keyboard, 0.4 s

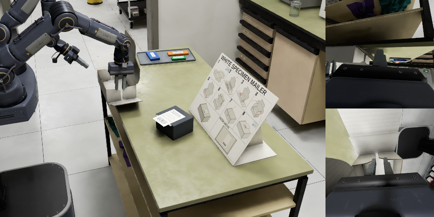R -206 844 1534, -10 99 -4, -94 -11 -32, 22. L -419 872 1824, 73 69 0, 0 0 100, 0. Base. Camera 1740, 0 53 85, 100 0 0

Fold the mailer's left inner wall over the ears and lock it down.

R> z2 L> d26 f5 w8
